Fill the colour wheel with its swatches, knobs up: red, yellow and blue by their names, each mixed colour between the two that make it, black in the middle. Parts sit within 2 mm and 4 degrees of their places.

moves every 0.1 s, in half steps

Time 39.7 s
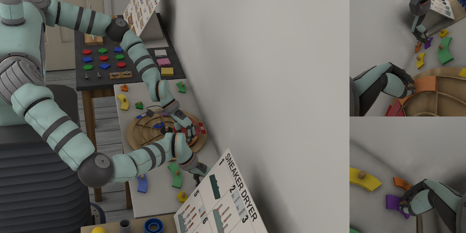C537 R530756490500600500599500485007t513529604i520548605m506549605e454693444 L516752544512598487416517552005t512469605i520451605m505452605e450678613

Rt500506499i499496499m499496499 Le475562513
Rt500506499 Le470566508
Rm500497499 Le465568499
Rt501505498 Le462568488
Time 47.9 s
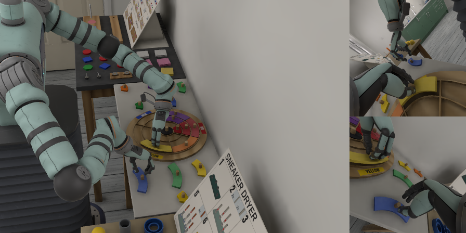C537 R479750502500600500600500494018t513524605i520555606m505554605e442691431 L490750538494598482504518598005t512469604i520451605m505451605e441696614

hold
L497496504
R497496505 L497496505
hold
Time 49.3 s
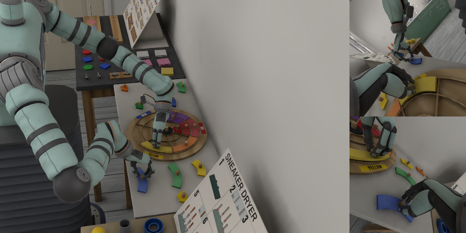C537 R479755502500600500600500494012t513527605i520551606m505552605e441693432 L490752539494598481501519598005t512469604i520451605m505451605e440698614

R498510502t500502499i500498499m500499499 L496504497524500493500t500499500i500501500m500501500
Rt500506498i499496499m500497499 L495506493533500490500t500501500i500499500m500499500
L497502495520500494500t500502500i500498500m500498500
Rt500504499m500498500 Lt500502500i500498500m500498500
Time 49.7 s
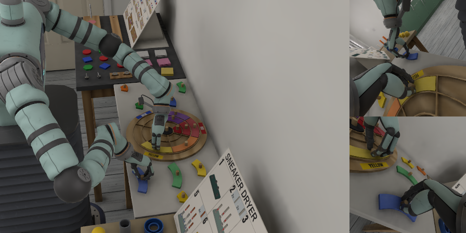C537 R479757502500600500600500494007t513530604i520548605m505550605e441693432 L490754539499600497502503600007t512470605i520450605m505450605e443694612

Lt500503500i500497500m500497500
R498490502i500498499 L498492502t500505500i500496500m500496500
R498472502 L496480501
R499454506500498498500 L497468504
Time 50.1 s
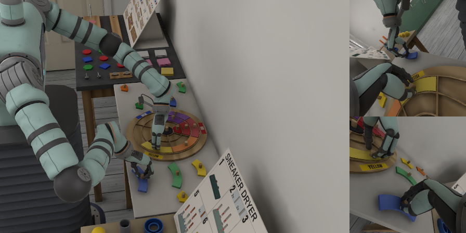C537 R479755502500600500600500494006t513530604i520548605m505549605e441693432 L490753539499600497502503600014t512474604i520447605m505447605e443693613

R499440516500492498500 L499460514500498498500
R497442532500480498500 L502460531500496498500
R498464559500460498500t501504499m500498499 L506474558500492500500e497482546
R497484583501442496500 L512490582500490502500e488488557
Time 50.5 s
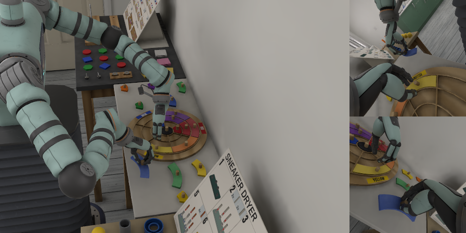C537 R479744509501600501599498511006t513530604i520547605m505549605e446689433 L491745546500600498498502600018t512476604i520445605m505445605e444689621

R498494600503430495500t501505499 L514496599500488502500
R500498608505422495500e549486541 L515498607502486500500
R499496612507418495500m500498499e555478548 L514496609502484500500
R499496614509418498500i500497499e558476557 L514498609500484500500
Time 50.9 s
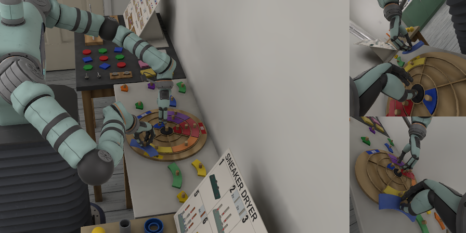C537 R479744533504600505577494563005t513530604i520548605m505549605e456687442 L495745569500600498487501599018t512476604i520445605m505445605e438687636

R499496614508418500500t500504499e563468570 L515498607500486500500
R499496612510418500500e570450586 L514498609502486500500
R499498612510418502500 L516496610502484500500
R497496605510424502500 L514498601502486500500
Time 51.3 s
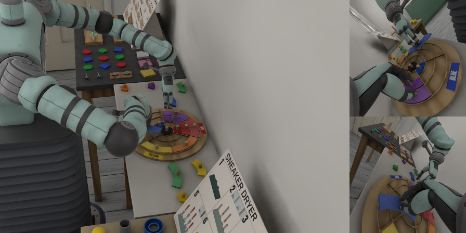C537 R479744558498599511525490596005t513530604i521547605m505549605e471676462 L499745593500600499476501597018t512476604i520445605m505445605e431686647

R504494578508444502500e548408622 L509498575502490500500
R509494555504464499500 L506498552502492500500
R505496546504470499500 L504498542502494498500
R497498542504468501500 L505498538500494498500
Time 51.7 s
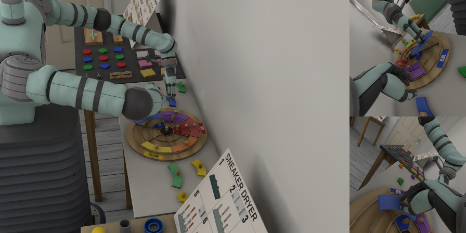C537 R480744573494599513491486599005t513530604i521547605m505549605e477669480 L501746607500600499469501595018t512476604i520445605m505445605e428685650

R499504545506464501500 L507502544500492500500
R501516555506460501500 L508510553502492500500
R498522549504466503500 L507514546502494500500
R496522528502480500500 L503516527
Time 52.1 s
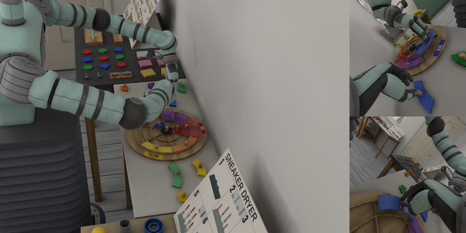C537 R480747584488598514465483592005t513530604i521547605m505549605e472684493 L503748618500600500464500593018t512476604i520445605m505445605e428686651

R496516509500492498500 L498510508
R498504500500498498500 L498502500
R499498496
hold
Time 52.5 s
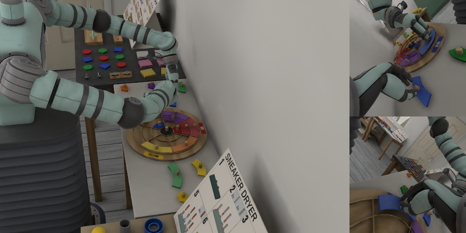C537 R480750585488598514461483591005t513530604i521547605m505549605e471686496 L503750619500600500464500593018t512476604i520445605m505445605e428687650

hold
hold
hold
Rt502504499m500497499
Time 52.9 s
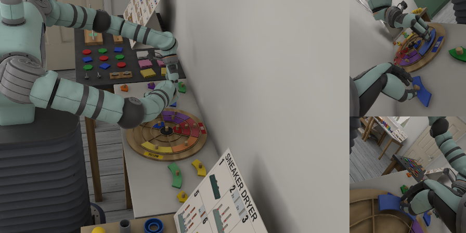C537 R480750585488598514461483591005t513530604i521547605m505549605e471686496 L503750620500600500464500593018t512476604i520445605m505445605e428687650

R497496493 L497496493
hold
hold
hold
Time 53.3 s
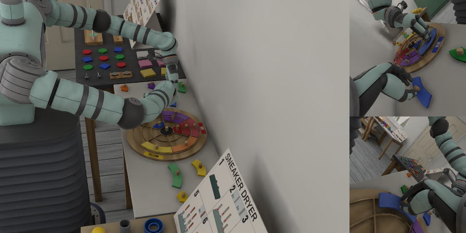C537 R480750585488598514461483591005t514530604i521547605m505548605e471686495 L503750619500600500464500593018t512476604i520445605m505445605e428687650

R499502496500504500500 L501500494
R499508494502508502500 L502506492
R499508494 L499512494
R499506496500502500500 L498518498t500497500i500502500m500503500
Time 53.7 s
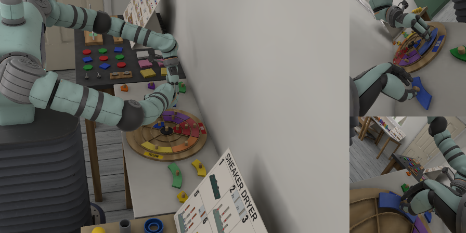C537 R480752584487598515465482592005t514530604i521547605m505548605e470688494 L503752618500600500464500593018t512476604i520445605m505445605e428688649

R501504494498500498500 L498518498t500495500i500504500m500505500
R503500495497500495500t500503499i499499500m500499499 L498516498i500505500
R498502500484500487500t500501500m500499500 L498510498t500495500i500505500m500505500
R491508504474500478500t500499500i500501500m500501500e517448538 L498502498t500499500i499500500m500501500
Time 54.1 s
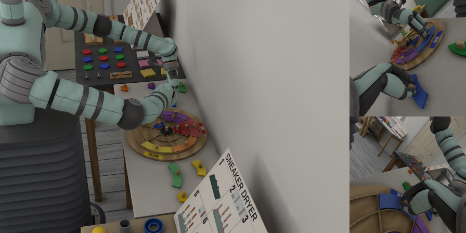C537 R481753584492599509464489593006t514530604i520548605m505549605e471685496 L504756618500600500464500593008t512471605i520450605m505450605e429690646

R493504503481500484500t500498500 Lt501495498i499502499m500503499
R498500500t500497500i500502500m500501500 Lt501495498
R496496497t500497500i500502500m500502500
R497494495t500495500i500506500m500505500 L498494498
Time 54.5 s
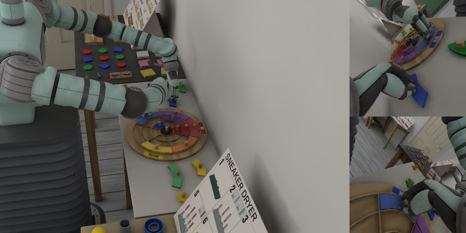C537 R480754584499600501464499593010t514528604i520550605m505551605e473680499 L504757618500600500464500593006t513469604i520450605m505451605e429690646

R498482498t499496500i500505500m500506500 L496476497
R498468498500500498500 L496456497500498500500t500497499
R504460489m500501500 L495442495500490498500e492468529
R513458478 L493438486500482498500t500496499
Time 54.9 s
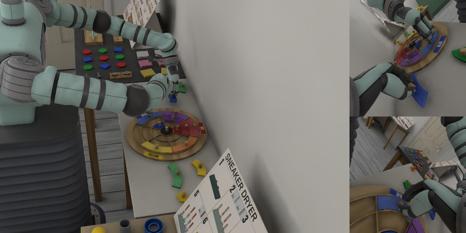C537 R481749583500600501464500593019t513524604i520554605m505556605e475676497 L504749618500600500461500592006t513469604i520450605m505451605e427686651

R527470457500502498500 L485458472502464498500i500503500
R542486433501502496500 L481482461503446496500
R553494421503502496500 L477494452503436495500
R557498414501502496500 L472496445503430495500
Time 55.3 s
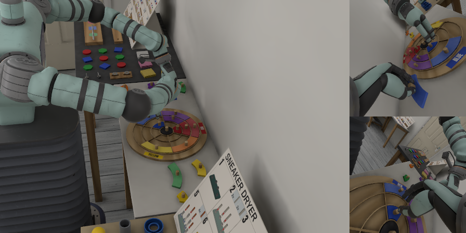C537 R490745571503600502465499594018t513524604i520554605m505555605e476674485 L500744610502600504430499571006t513469604i520451605m505451605e422679659

R561498410501504496500e498500440 L471496441503426496500
R562496409501504494500e495498444 L475496442505424497500
R562498407501504494500e490504447 L477496444507422495500
R562498409501504494500e491506455 L476496446509420496500
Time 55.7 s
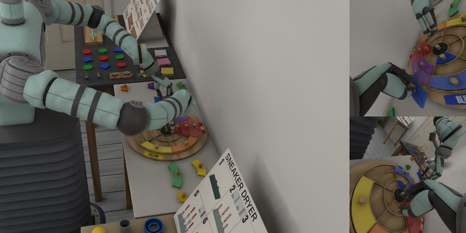C537 R505745551507600503468500595018t513524604i520554605m505555605e474674472 L494743598501600508402500522005t513469604i520451605m505451605e422687655

R562498409499502494500 L478496447509418498500
R564498409499502494500 L478498447508420500500
R561500410501504496500 L476500446510422502500
R558502414501504496500 L476504448512424502500
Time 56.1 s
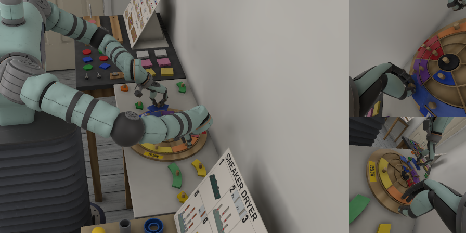C537 R519745530510599503470500595018t513524604i520554605m505555605e472676464 L489744586495599512408500462005t513469604i520451605m505451605e428701635

R549506428499504494500 L479510455509438504500
R536512444 L483520466507452504500
R521514468 L488524481505470503500
R507514487 L491524492504486503500
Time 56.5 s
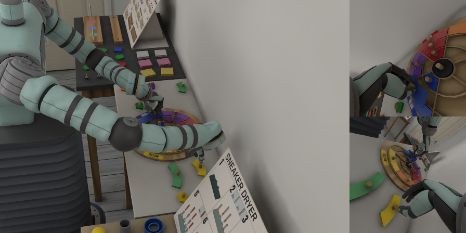C537 R528748517513599503472500596018t513524604i520554605m505555605e471679464 L486747578489598513428501431005t513469604i520451605m505451605e427712615

R502508498 L494516501502494500500t499497499i499502499
R500502502500500498500 L496504501500498500500
hold
hold
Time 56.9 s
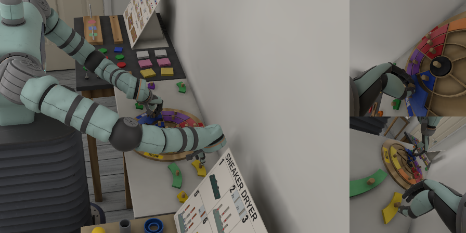C537 R529750517513599503472500596018t513524604i520554605m505555605e471680465 L486750578488598514430501429005t512469604i520451605m505451605e427713613

L498498502
hold
hold
hold
R495494503
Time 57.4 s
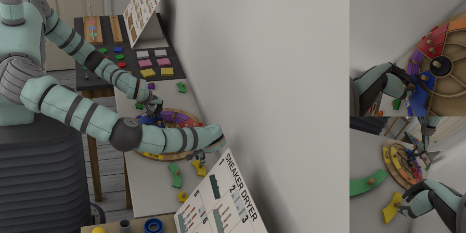C537 R529750517513599503472501596018t513524604i520554605m505555605e471680465 L486750578488598514430501429006t512469604i520451605m505451605e427713613

R495494505 L497498504
hold
hold
R500502502 L496502501503506495500
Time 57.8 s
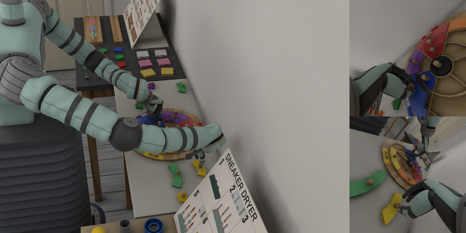C537 R528750517513599503472501596018t513524604i520554605m505555605e471680465 L486750578488598514430501429006t512469604i520451605m505451605e427713614

R500506502 L496508499506510491500
R498512502 L498508500505506495500
R498516500t500503500i500497500m500498500 L498506500
R498518500t500505500i500495500m500496500 L500504498498500498500
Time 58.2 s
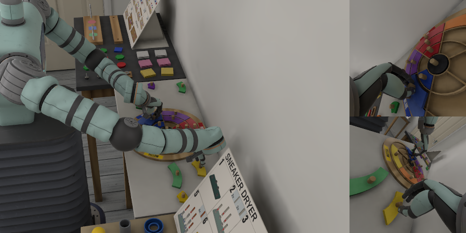C537 R529753517513599503472501596018t513524604i520554605m505555605e471682467 L486752578493598518427507432006t512469604i520451605m505451605e427712615

R496518501m500496500 L501500496495500495500t501498499
R496510501t500505500i499495500m500496500 L496502501484500487500t500499500i500501500m500501500
R498502502m500496500 L490506508476500479500t500501500i500499500m500499500
Rt500503499i499498499m500499499 L492504509481500484500t500501500i500498500m500498500
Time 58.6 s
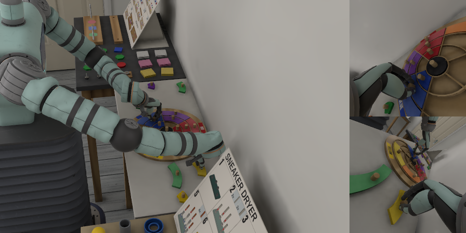C537 R529757517513599503472500596008t513529605i520549606m505550605e470684469 L486754578502600507427507432007t512470604i520451605m505451605e425712621

Rt500504498i500498499m500499499 Lt500502500i500497500m500497500
Lt500502500i500497500m500497500
R498492500t500505499i500497500m500498500 L500494500t500503500i500497500m500497500
R498476500 L498482502t500503500i500497500m500497500
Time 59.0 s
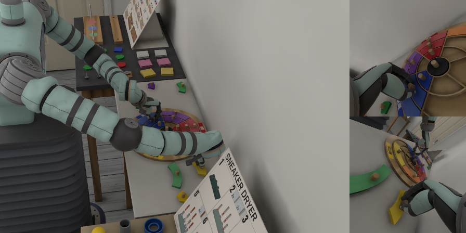C537 R529756517513599503472501596006t513531604i520548605m505550605e470684469 L486754578505600504427506432011t512472604i520448605m505448605e425711623

R496456501498502500500i499497499 L495470503t501503500
R491440506500510500500m500497499 L492462511500504500500e501492515
R486438509500520500500 L488458520500510500500t501502500m500499500
R474458519500540498500e496456448 L475470540500518500500
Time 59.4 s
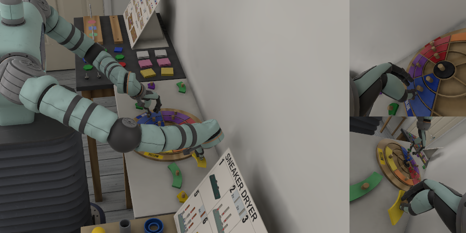C537 R528745518514599501480502598005t513531604i520547605m505550605e470677460 L485746580505600503425506434017t513475604i520445605m505446605e424710627

R464482527500556498500 L466488556500524502500
R463492529500556498500 L468496557500524502500
R468496526502550498500 L472496549500522502500
R471498523502546498500 L474496546500520502500e477462565
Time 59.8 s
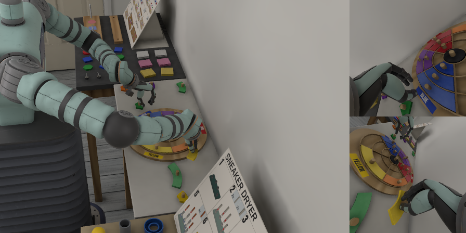C537 R521743524515599495520501598005t513531604i520547605m505550605e470665453 L478745592505600502414505449018t513476604i520445605m505445605e418705644

R469498522500544500500e510466512 L474498546500520502500
R464498525500548500500e495524495 L472498549500522502500
R464496527500556498500e484564487 L466498554500524502500
R468494526501564496500 L464496558500528502500
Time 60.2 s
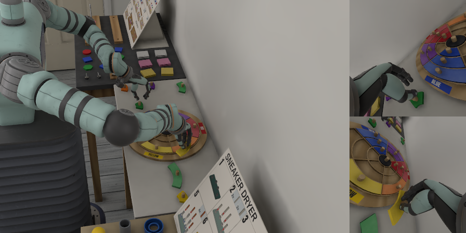C537 R514744529513599490555501584005t513531604i520547605m505550605e470667453 L472745603504600501407504464018t513476604i520445605m505445605e410695658

R461496533499574496500 L459496569500532502500
R455496540497584495500 L455498581497536504500
R453494541497588495500 L452498586497538504500
R451498541496588497500e509554598 L452498586499538504500
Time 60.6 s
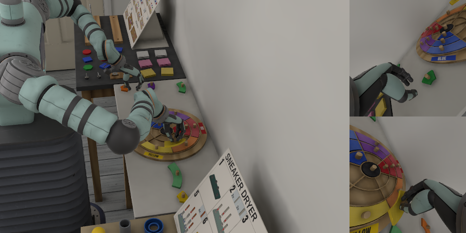C537 R506743536507598484590500545005t513530604i520547605m505550605e470681463 L463745617503600500401503487018t513476604i520445605m505445605e393677673

R451502541496588499500e502550609 L452500584500538502500
R454504537494582499500e494546609 L455502579500536502500
R459512528494568499500e489536592 L462508564500530502500
R469522520496550499500e493516572 L474514548500522502500
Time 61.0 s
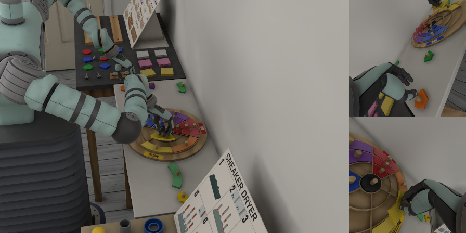C537 R494745545496598481597499477005t513530604i520547605m505550605e469690484 L453746637501600500402501518018t513476604i520445605m505445605e381660677

R481524512498530500500e497506546 L484516527500512502500
R491520502498514502500 L492514511
R496510499 L496508501502502500500
R498502498
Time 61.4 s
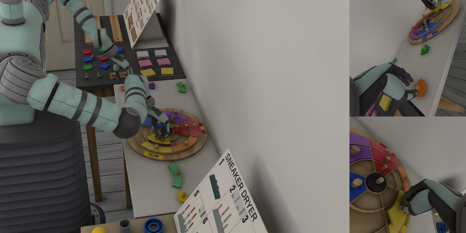C537 R492749547493598480593499463005t513530604i520547605m505550605e469692491 L450750641500600500403500524018t513476604i520445605m505445605e380659677

L498498498500500500500
hold
hold
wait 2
Rt501505499i500499500 L499496496
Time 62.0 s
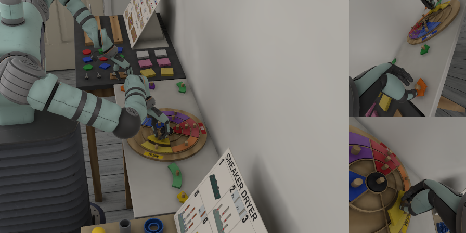C537 R492750547493598480593499464005t513531604i520547605m505550605e468692491 L450750641500600500403500524018t513476604i520445605m505445605e380659677

R499498494 L499496494
L499496494
Rt501503499
hold
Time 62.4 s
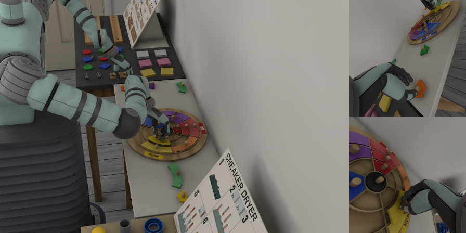C537 R492750546493598480593499464005t514531605i520548605m505550605e468692490 L451750640500600500403500524018t513476604i520445605m505445605e380659677

Rt500503499
hold
R498504500498500498500 L500502498
R498510500497500495500 L503506496
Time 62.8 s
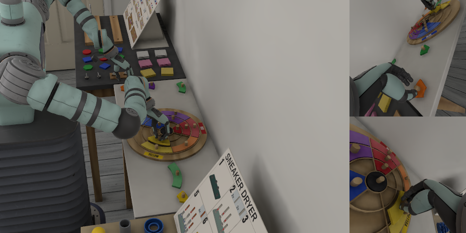C537 R492750547494598479593498464006t514531605i520548605m505549605e468692491 L451750640500600500403500524018t513476604i520445605m505445605e380660677

R498510500497500495500 L501512496
R500508498 L500518498t500498500i500503500m500503500
R500504502 L500520498t500496500i500505500m500505500
R499500504506500499500t500503499i500499500m500498499 L498516498
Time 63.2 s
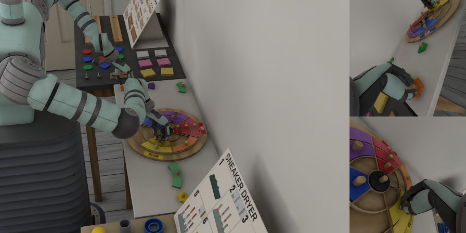C537 R492753547495598478593496464006t514531605i520548605m505549605e467693492 L451755640500600500403500524013t513474604i520448605m505448605e381664677

R499500496522500494500t500501500m500499500 L498510498i500505500m500505500
R496504489533500488500t500499500i500501500m500501500 L498502498t500497501
R496504489524500491500t500498500i500502500m500501500
Rt500498500i500503500m500502500 Lt500496500
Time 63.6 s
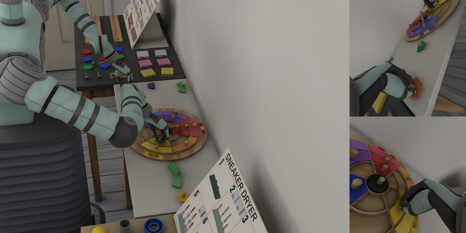C537 R492754546501600495593497463008t513529605i520549606m505551605e467695484 L451756640500600500403500524008t513472605i520452606m505452605e381665677

Rt500497500i500503500m500503500 Lt500497499i500502499m500502499
R498494500t500495500i500506500m500505500 L498496500t500496498i499503499m500503499
R498482500m500503500 L498478498t500495498i499505499m500505498
R498470498i500503500 L499456496m500504499
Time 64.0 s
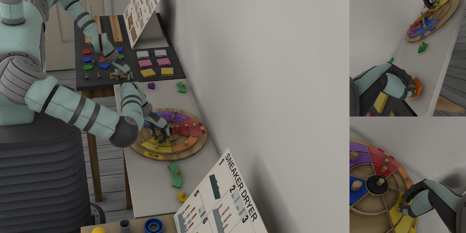C537 R492752547501600495593497463018t513525605i520555606m505555605e467694484 L451753640500600500403500524005t513471604i520453605m506453605e381664677

R500460492 L505442487500504500500
R503458486 L513440474500508498500
R509472477 L528458453500516498500
R513488468 L543480431501526496500
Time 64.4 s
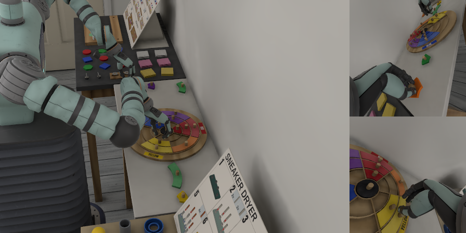C537 R494745543501600496593497463018t513524605i520555606m505555605e469691480 L456744632502600500406501533005t513471604i520453606m506453605e384658677

R514496460502502500500 L552494415501532494500e574528489
R518496453 L560496404499534494500e586534481
R518496453 L561496400499536494500e591530474
R518498453502502500500t499500500 L559496400499536494500
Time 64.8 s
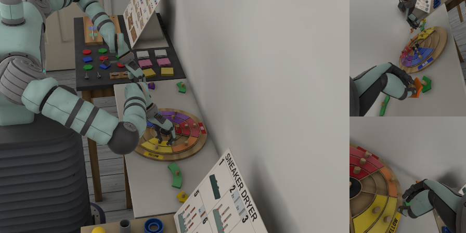C537 R497745535501600497593498462018t513524605i520555606m505555605e468689471 L468744614505600499416505554005t513471604i520453606m506453605e402665673

R516498452 L559496400499536494500
R516496452 L561494400497538493500
R518496453502502500500e495482462 L561494402497538493500t501495499
R517498455 L559496404497536493500
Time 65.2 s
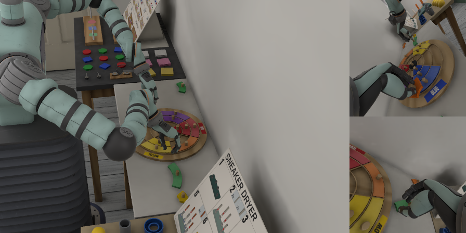C537 R502745523501600498592499461018t512524605i520555606m505555605e467687462 L484744590509599495438509578005t513471604i520453606m506454605e424666662

R515498458 L553496411497532493500i500503499
R512496462 L546496424497528495500m500502499e582464417
R514496464502502500500 L548496426499526494500t501496499e555510430
R514500462 L554498417497530493500i499502499m500501499e529574441
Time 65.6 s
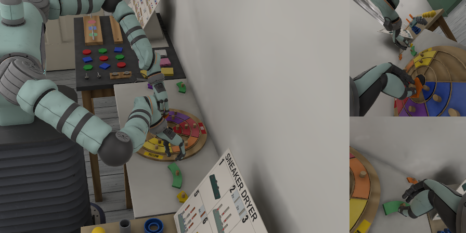C537 R505745516500600499592500460018t512524605i520555606m505555605e465684455 L495744574512599492455512588005t513471605i521454606m506454605e441662645

R514502462 L552504417495532495500t500497499
R511508467 L543514431495528495500m500501500
R507514477 L528520451496520497500t500495499
R503516486 L514522472498510498500t501494498m499502499
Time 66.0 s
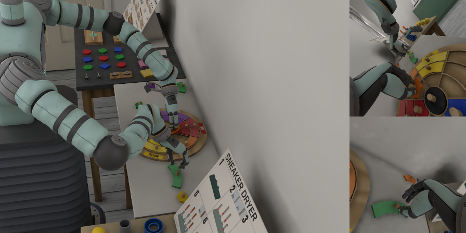C537 R508748508500600499592500460018t512524605i520555606m505555605e463683450 L505747557511598487475516596006t513471605i520453605m506453606e445680630

R499512496 L502520490
R498504500 L498510500
R498500502 Li499504499
hold
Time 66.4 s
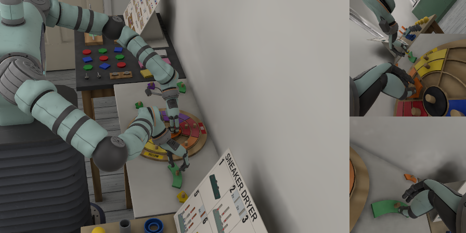C537 R508750508500600499592500460018t512524605i520555606m505555605e463684450 L506750556512598486476516596005t513471604i520453606m505454605e444683628

hold
hold
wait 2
R497496504 L495496503
hold
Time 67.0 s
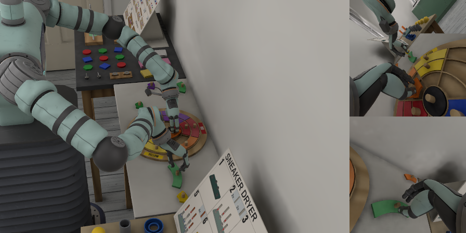C537 R508750508500600499592500460018t512524605i520555606m505555605e463684450 L505750557512598487476516596005t513471604i520453606m505454605e444683628

R497496504
R498496502 L498498502
hold
hold
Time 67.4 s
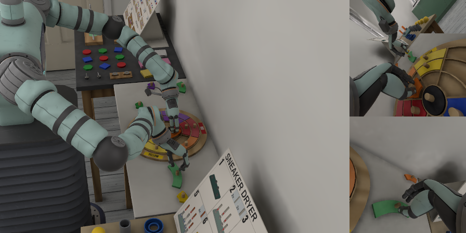C537 R508750508500600499592500460018t512524605i520555606m505555605e463684450 L505750557512598487476516596005t513471604i520453606m505454605e444683628

R498500500 L498500500494500501500
R498504500 L500506498489500502500
R500512502 L500512500491500502500
R500518502t500502500i500498500m500498500 L498510502
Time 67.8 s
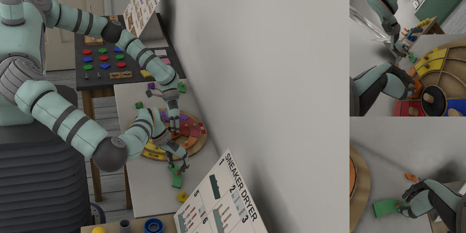C537 R509752508500600499592500460018t512524605i520555606m505555605e463685450 L506752556511598481475521595005t513471604i520453606m505454605e443687627

R498518500t500506500i500494500m500495500 L493504503
R498518500 L493498505502500500500t500496499m500501500
R498512502t500505500i500494500m500495500 L496500499512500511500t500498500i500501500
R498504502t500503499i499498499m500498499 L504506493524500521500t500501500i500499500m500499500
